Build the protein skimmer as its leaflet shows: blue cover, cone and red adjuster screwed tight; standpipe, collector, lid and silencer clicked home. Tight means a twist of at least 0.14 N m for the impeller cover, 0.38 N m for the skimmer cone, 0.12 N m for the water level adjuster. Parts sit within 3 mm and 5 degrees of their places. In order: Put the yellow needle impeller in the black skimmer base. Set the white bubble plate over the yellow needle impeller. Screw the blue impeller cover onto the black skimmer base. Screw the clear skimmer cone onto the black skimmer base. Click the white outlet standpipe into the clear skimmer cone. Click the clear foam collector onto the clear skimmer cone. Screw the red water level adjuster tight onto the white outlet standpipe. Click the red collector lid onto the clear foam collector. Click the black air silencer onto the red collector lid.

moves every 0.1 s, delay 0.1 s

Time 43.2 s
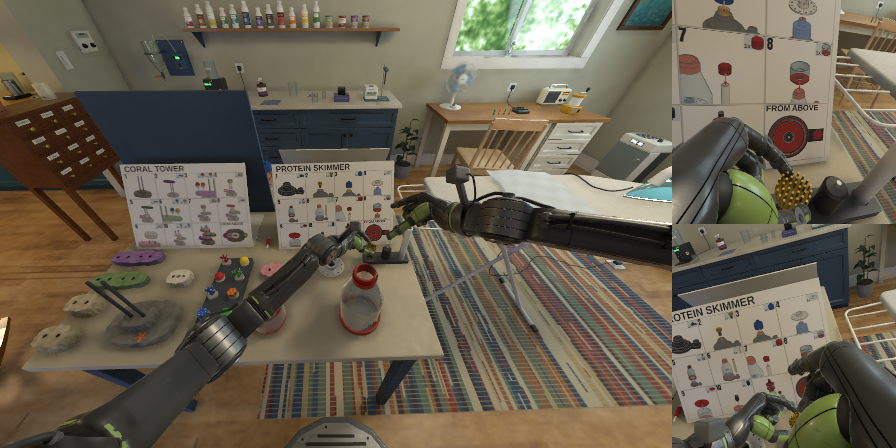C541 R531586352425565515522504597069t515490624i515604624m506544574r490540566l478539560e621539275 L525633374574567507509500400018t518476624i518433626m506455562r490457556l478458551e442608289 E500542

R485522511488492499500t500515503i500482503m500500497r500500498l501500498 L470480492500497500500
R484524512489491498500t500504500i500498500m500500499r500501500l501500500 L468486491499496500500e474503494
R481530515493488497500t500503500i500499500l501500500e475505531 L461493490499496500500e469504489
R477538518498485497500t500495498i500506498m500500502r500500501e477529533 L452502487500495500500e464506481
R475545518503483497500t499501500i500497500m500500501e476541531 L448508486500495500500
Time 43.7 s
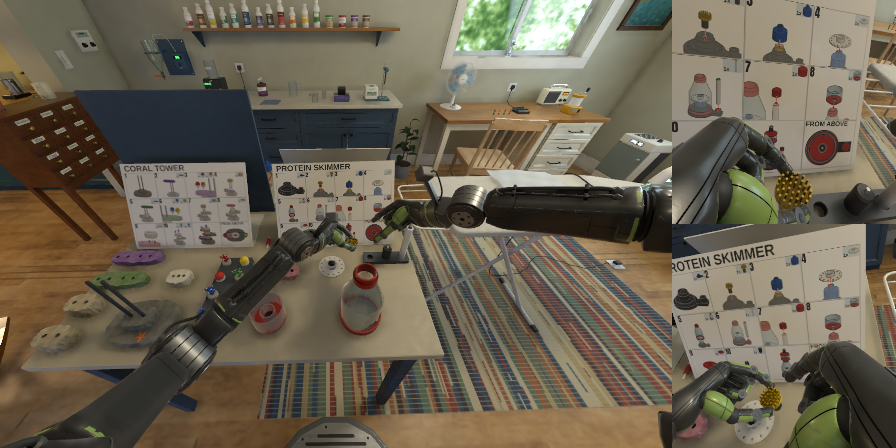C541 R523601359428568489504520598056t516498625i515595626m506544573r490541566l479539560e610534288 L507625370573568512516500401018t519476624i518433626m506455562r490457556l478458551e429610285 E500542

R474546517507483496500t500514501i501486501m500500498r500500497l500500498e475548527 L448511486499495500500
R473546517510483495500t500503500i500499500m500500501r499500500l500499500 L448509486499495500500
R473545517511484495500t500511501i500491501m500500499r500500499l500500499 L451504487500496500500
R475542513511486496500t500495499i500505499m500500501r500500502l500500501 L463501490500497500500
R476540507510489496500t500503500i500496500r500500501 L475499493500498501500
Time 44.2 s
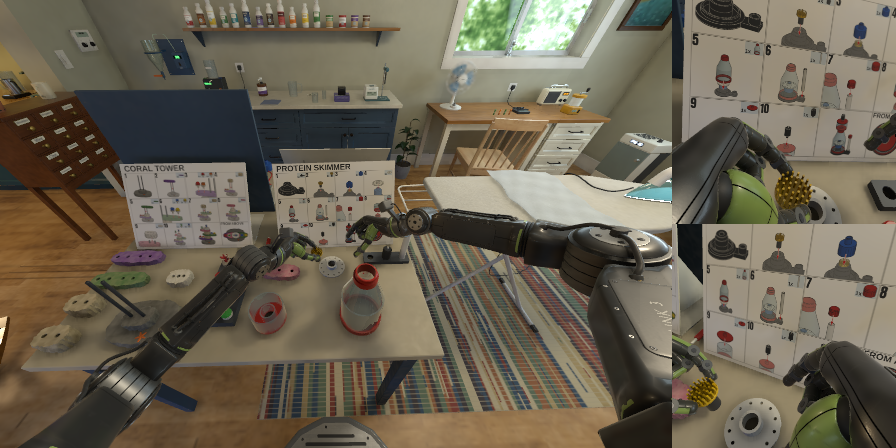C541 R509626368438576478474507596045t515506626i515587627m506544574r490540565l479539559e596560301 L480629363571568518526499403018t519476624i518433626m506455562r490457556l478458551e409612271 E500542

R482530501507494497500t501516499i501484499m500500498r500501498l500500499 L488498496
R488519497t500498499i500502499m500500501r500501500l500500501 L497499498500500500500
R494509497t500505499i500496499m501500500l501500500
Rt499490499i499512499m500500502r500500502l500500501
hold
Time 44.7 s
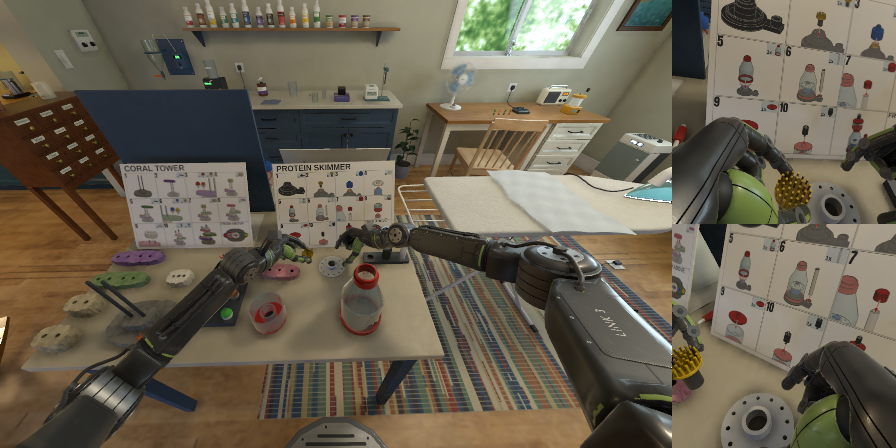C541 R502638369442579479466500594038t515510625i515583626m507543574r490541566l479539559e587573304 L475629362570568519527499404018t519476624i518433626m506455562r490457556l478458551e405611267 E500542

hold
hold
L500498499
hold
hold
L501499500
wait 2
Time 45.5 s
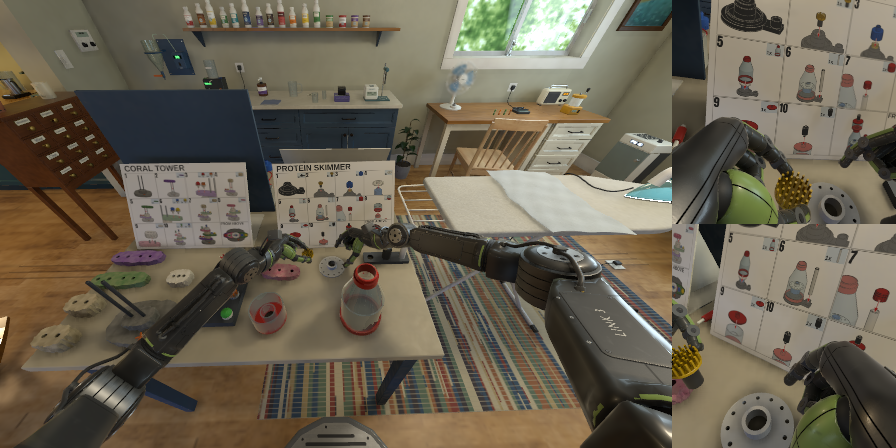C541 R502638369442579479466500594047t515504624i515589625m506544574r490541566l478539560e587573304 L475629362570568519527499404018t519476624i518433626m506455562r490457556l478458551e405611268 E500542

hold
R495505498t500503500i500497500
R490512497t501510500i501491500m500500498r500500498l501500499
R487516495t500504500i500497500m500500499r500499500l501500500
R486516495t501512500i501489500m500500498r500500498l501500498e486509503
R488515495t500499500i500499500m500500501r500500501l500500501e487508502
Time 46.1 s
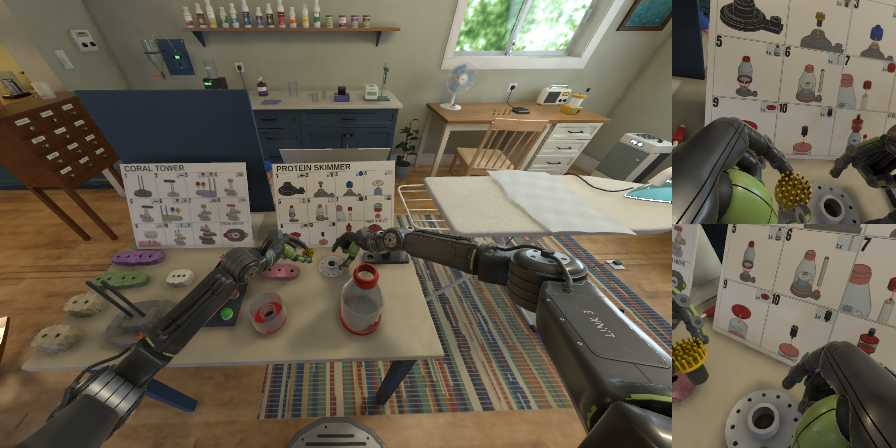C541 R498643368442579479466500594038t515511624i515583625m506544573r490540565l479539559e584576304 L476629362570568519527499404018t519476624i518433626m506455562r490457556l478458551e405611268 E500542

R491511496t500507500i500491500m500500499r500500499l500500499e490508501
R496506497t499497500i499503500m500500501r500500501l500500501e494505500
Rt500498500m500500501e497502500
Ri500505500
Rt500505500i500495500 Lt501474492
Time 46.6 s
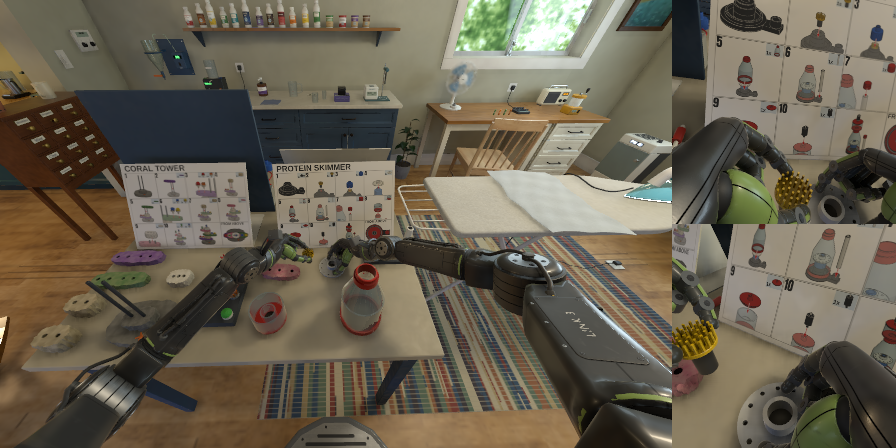C541 R494648367442579479466500594034t515513624i515580625m506544574r490540566l479539559e580579305 L476629362571568519527499404018t519476624i518433626m506455562r490457556l478458551e405611268 E500542

Rt500505500i500495500
Rt500505500i500495500
Rt500504500i500495500
Rt500504500i500495500 L500498499
Ri500495500
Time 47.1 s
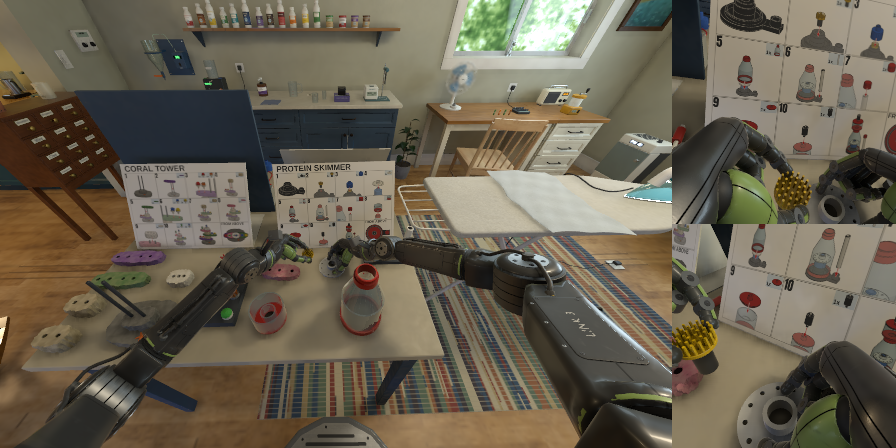C541 R494648366442579479466500594028t515517624i515576625m506544574r490540566l479539560e580579305 L476630362570568519527499404018t517476624i518432626m506455562r490457556l478458551e405611268 E500542

Rt499504500i500494500
Rt500504500i500494500
Rt500504500i500494500
Rt500505500i500494500
Rt500504499i501495499
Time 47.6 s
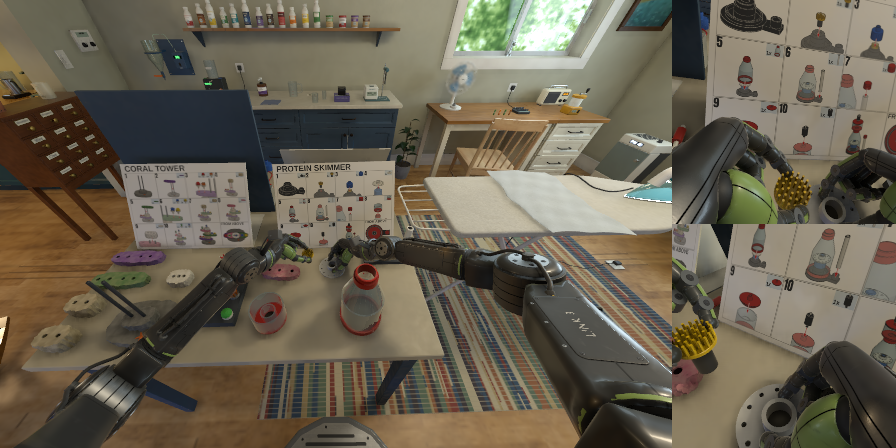C541 R494648367442579479466500594019t515522625i515569626m506543574r490540566l479539560e580579305 L476629362571568519527499404018t517476624i518432626m506455562r490457556l478458551e405611268 E500542

Rt501515496i502485495m500500498r500500498l500500498
Rt502525492i504475490m500500497r500500497
Rt502529490i504473489m500500497l501500497
Rm500500497r500500497
Rm500500497r500500497l501501498
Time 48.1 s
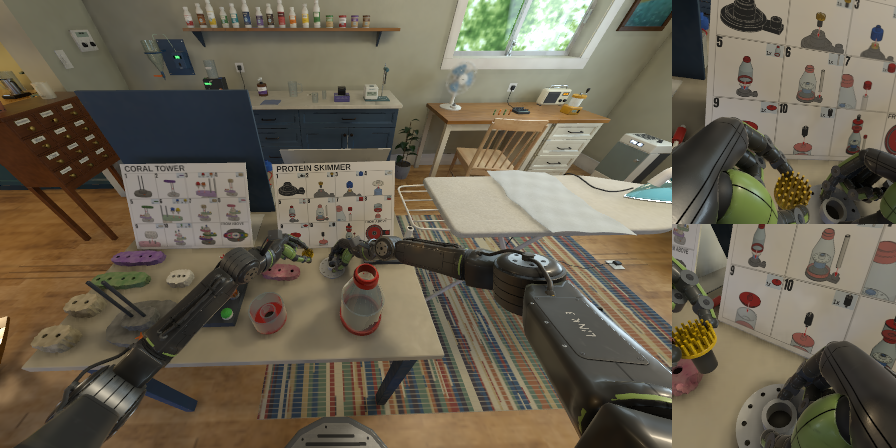C541 R494648366442579479466500594016t515524624i515566625m506544571r490540563l479539557e580579305 L475629362570568519527499404018t517476624i518432626m506455562r490457556l478458551e405611268 E500542

Rm500500497l500500498 Lt504474492
Rm500500497r500500497l500500498
Rt502525493i504477492m500500497l500500498
Rt501516496i503485496m500500497r500501497l500501498
Rt501512497i502488497m500500497r500501497l500501498
R501494499m500500497l500501498 L502494498500499500500
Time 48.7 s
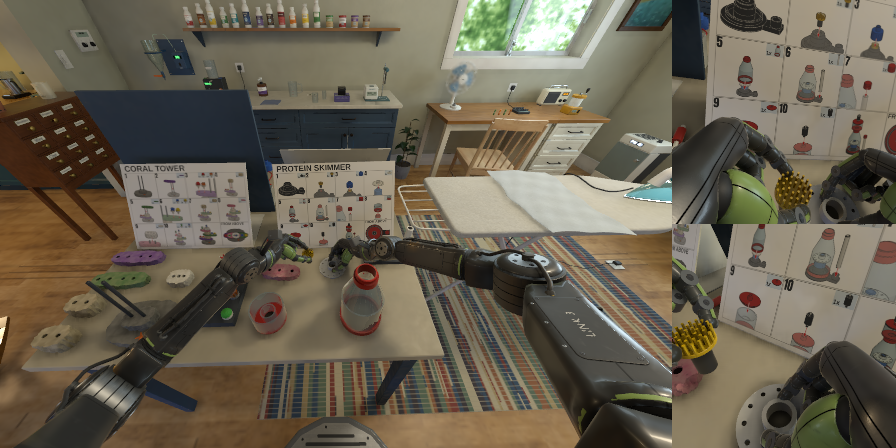C541 R494648366442579479466500594016t515524624i515566625m506544566r490540559l479540554e580579305 L475629362570568519527499404018t519476624i518433626m506455562r490457556l478458551e405611268 E500542

R501486500m500501498r499501498l500501498 L504487497
R510475505500502500500m500501498 L507474496500498500500
R524466512500506500500 L511458494500497500500
R536462517500508500500r500502499 L515447493500496500500
R542461518500509500500e524474495 L518442492500496500500e512490527
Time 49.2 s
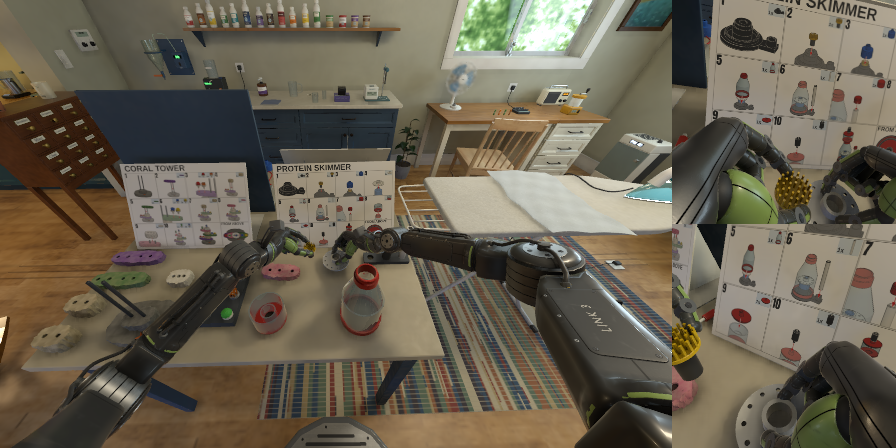C541 R499639370442579482470500595017t515524624i515566625m506545563r490542556l478541551e585571305 L478619361570568521530499405018t519476624i518433626m506455562r490457556l478458551e407610270 E500542

R545461515500509500500e526471492 L519442491500496500500e515486531
R545459508500509500500e528469488 L520443490500496500500e520484533
R545457501500509500500e529467484 L524445489500495500500e527482535
R545457496500510500500 L530448487500495501500
R544457492500510500500t501515497i502486496 L537455483500496501500
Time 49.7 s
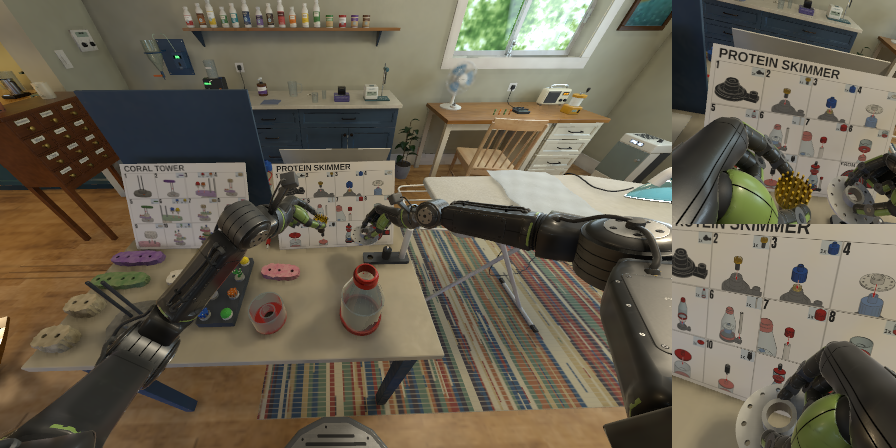C541 R523618377440579492487500599017t515524624i515566625m506545563r490543556l478541551e600554300 L488588357568568527538499408018t519476624i518433626m506455562r490457556l478458551e416603286 E500542

R542457488500509500500t501517496i503483495 L544466480500496500500e540477531
R541457485500509500500t501520495i503481494 L550474479500495500500e532466531
R540457481500509500500t502523493i504478492 L552479478500495500500e528454531
R537458476499509499500t502526492i503475491 L549479478500496500500t501474492e529451527
R534460470499509499500t503528491i504473490 L546478479500496500500e533450522
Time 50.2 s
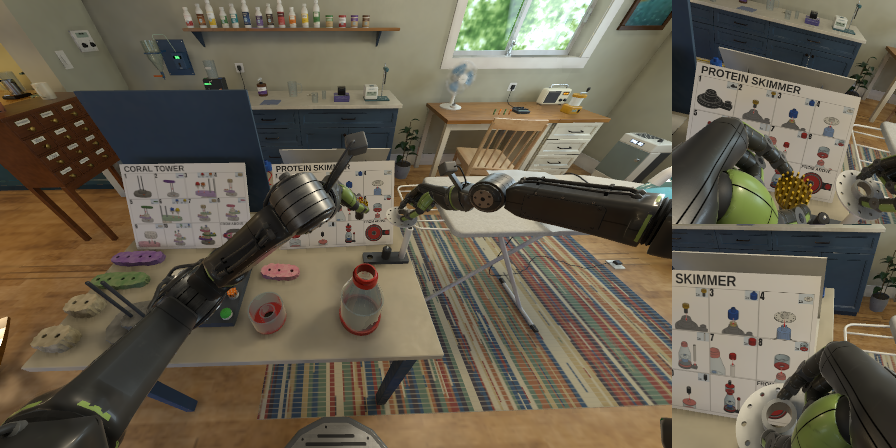C541 R546595372439579504506499600017t515524624i516566625m506545563r490543556l478541551e616539283 L513571347565568533546499411018t519476624i518433626m506455562r490457556l478458551e435586304 E500542

R530461465500509500500 L538479483500497500500e529452516
R527465461500508500500 L525484488500498500500e520464509
R520472465499507499500 L512491493e511479504
R512479475499505499500 L503495497e505492501
R505488486 L499498500500500499500e502498500
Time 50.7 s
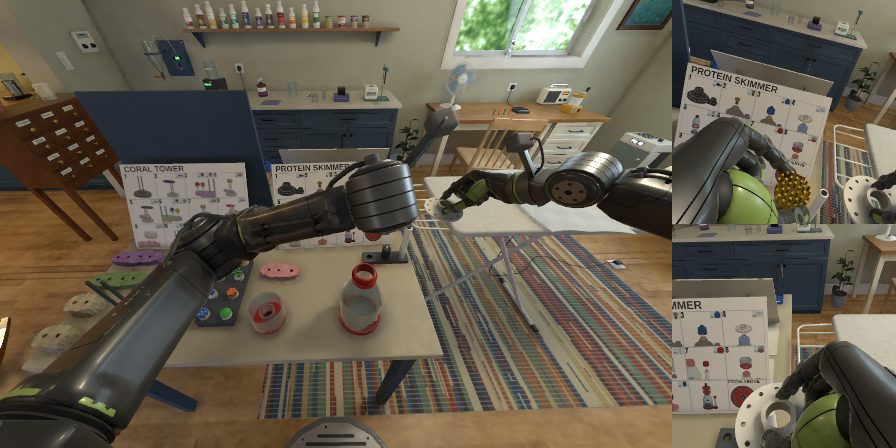C541 R563576356441579514523500597016t515524624i517566625m506545562r490543556l478541551e627537260 L531562341563569537551500414018t517476624i518433626m506455562r490457556l478458551e447565312 E500542

R501495495 L498499500
Rt502521494i501481493
Rt502513497i500488496
Ri500488497
L499498498500500500500
